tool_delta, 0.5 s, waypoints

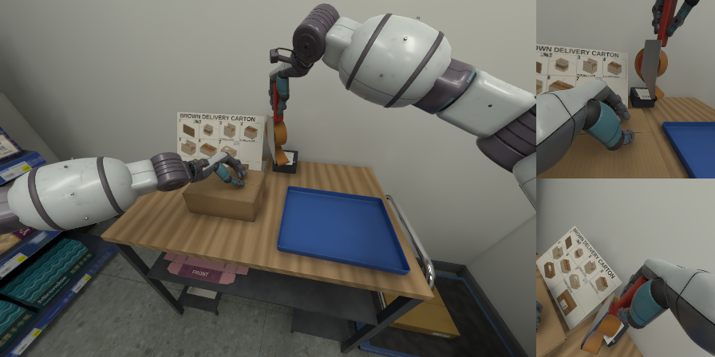R 36 189 652, -5 98 17, -34 -18 92, 18, tips 23 38 153, 29 76 155, 6 78 154. L -102 409 528, 64 75 15, -1 20 -98, 24, tips 23 -37 153, 30 -82 155, 7 -81 154. Base. Camera 537, 0 61 79, 100 0 0

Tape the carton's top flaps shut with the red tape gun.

R522509500498502497485t500512496i500492498m500495498 L496502505499500499503t499502500i500500500m499499500 B500500500
